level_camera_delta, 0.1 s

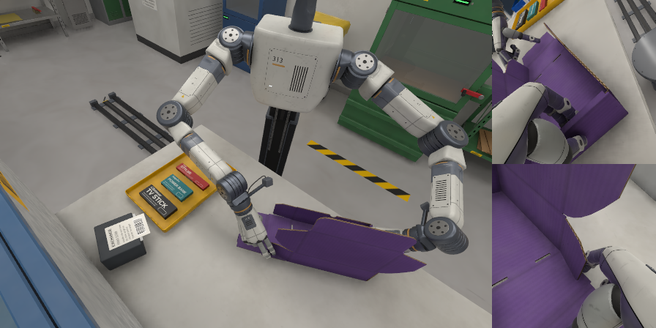R 119 755 362, 38 91 15, 28 4 -96, 96, tips 16 -12 123, 24 106 124, 6 106 125, -10 40 66, -21 39 60. L 448 729 320, 3 100 -2, 93 -3 -37, 3, tips 16 -37 123, 23 -56 125, 6 -53 124, -10 -43 56, -22 -42 51. Base. Camera 1663, 6 74 67, 100 -8 0

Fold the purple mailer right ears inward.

R513501516501500500499t500500500i500500500r500499500l500500500 L502513502501501499497t505465481i497518492m499516491r500500500l500500500 B500500500
